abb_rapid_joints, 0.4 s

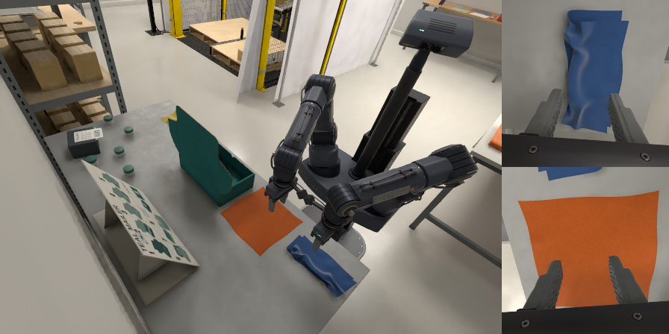R joints -32 40 -15 76 -8 73 -67, 511 -61 139, -3 0 -100, 100 0 -3, 50. L joints -8 34 12 80 -26 76 -63, 511 135 141, -3 1 -100, -100 0 3, 50. Torso joints 426. Base. Camera 1037 265 885, -53 -49 -69, -74 67 10
T_ROB_R: MoveAbsJ [-32.3,40.1,-15.3,76.2,-8.5,73.4,-67.0], vmax, fine, tool0;
T_ROB_R: g_MoveTo 49.7;
T_ROB_L: MoveAbsJ [-8.1,34.4,11.7,80.1,-26.2,76.3,-62.8], vmax, fine, tool0;
T_ROB_L: g_MoveTo 49.7;
Set_torso [426.4];
Set_base [0.0,0.0,0.0];

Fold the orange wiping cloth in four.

T_ROB_R: MoveAbsJ [-26.7,32.9,-18.6,81.4,-10.0,71.7,-75.9], vmax, fine, tool0;
T_ROB_L: MoveAbsJ [-17.1,40.0,13.0,75.3,-26.2,77.5,-53.6], vmax, fine, tool0;
Set_base [0.0,0.1,0.0];
